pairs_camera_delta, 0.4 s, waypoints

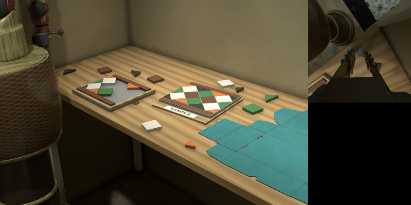R -475 -149 1878, 5 90 43, -14 -42 90, 32. Base. Camera 709, -5 -90 -43

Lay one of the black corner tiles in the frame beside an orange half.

position x=+1 y=+19 z=+9 rotation rx=+0.3 ry=-0.9 rz=+0.0 | base forward=+0 left=+0 turn_left=+0.0
